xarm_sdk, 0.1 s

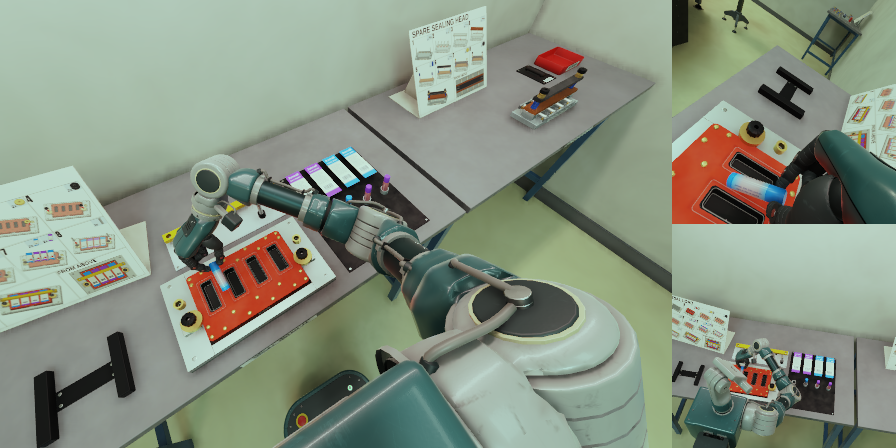R 482 80 985, -13 -2 -99, -10 100 0, 6, tips 15 31 124, 16 59 126, 7 45 63, -10 43 56, -22 42 50. Base. Head -30 56. Camera 116 -38 1541, 48 -28 -83, -50 -87 0
arm.set_servo_cartesian([482.3, 79.9, 985.2, -179.8, -7.6, -174.3])
arm.set_gripper_position(51)
arm.move_thumb(15.3, 31.1, 124.4)
arm.move_index(15.7, 58.6, 125.5)
arm.move_middle(6.6, 45.0, 63.0)
arm.move_ring(-10.4, 42.5, 55.9)
arm.move_little(-22.0, 42.1, 50.5)
base.move(0.0, 0.0, 0.0)
head.move(-29.9, 56.1)

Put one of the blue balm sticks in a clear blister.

arm.set_servo_cartesian([479.1, 112.7, 971.6, -180.1, -13.9, -174.3])
arm.set_gripper_position(0)
arm.move_thumb(16.2, 46.6, 119.4)
arm.move_index(17.9, 45.0, 120.9)
arm.move_ring(-10.6, 42.8, 55.9)
arm.move_little(-21.6, 42.1, 50.3)
base.move(-0.2, 0.2, 0.0)
head.move(-29.7, 56.0)
